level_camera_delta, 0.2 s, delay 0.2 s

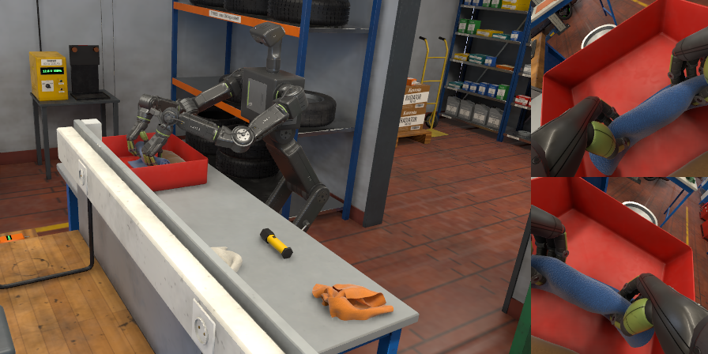R -477 757 2169, 33 94 0, -81 29 -51, 13, tips 16 32 124, 21 61 125, 4 60 124, -13 57 122, -28 58 109. L -399 756 2046, 15 94 30, 81 -29 50, 11, tips 15 -29 125, 21 -57 125, 2 -52 127, -13 -50 123, -28 -49 110. Base. Camera 1670, 3 36 93, 100 -8 0

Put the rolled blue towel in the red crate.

R509513505508500488488t501518494i500489497m500497499r500498499l500499500 L510513506507500487489t502476492i500510496m502509495r501502499l500500500 B500500500
